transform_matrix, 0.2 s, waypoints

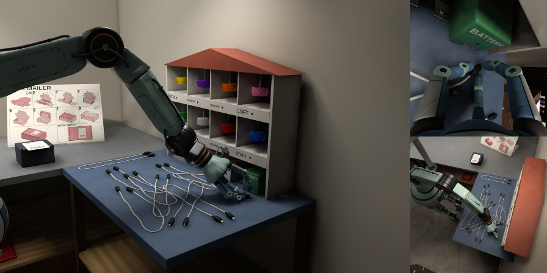R 697 -218 20, 58 -50 -64, -33 -86 38, 22, tips 0 -19 146, 17 9 146, -16 9 147. Base. Camera -17 -975 454, 58 78 -24, 80 -59 1
matrix: 0.744 -0.330 0.581 0.697 0.011 -0.864 -0.504 -0.218 0.668 0.381 -0.639 0.020; gripper: 0.022; thumb: 0.000 -0.019 0.146; index: 0.017 0.009 0.146; middle: -0.016 0.009 0.147
base: 0.000 0.000 0.000

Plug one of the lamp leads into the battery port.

matrix: 0.746 -0.330 0.578 0.697 0.010 -0.863 -0.505 -0.219 0.666 0.383 -0.641 0.016; gripper: 0.015; thumb: 0.000 -0.015 0.147; index: 0.013 0.007 0.146; middle: -0.012 0.007 0.147
